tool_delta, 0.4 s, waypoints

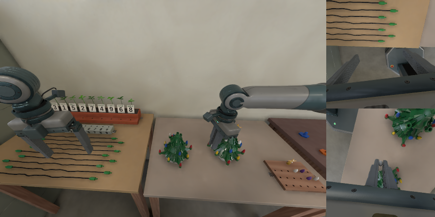R 238 440 324, 0 100 0, -19 0 98, 12. L -343 359 235, 0 100 0, 99 0 12, 128. Base. Camera 1372, 0 58 82, 100 0 0

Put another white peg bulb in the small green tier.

R627548478500500444499 L500500500 B500500500
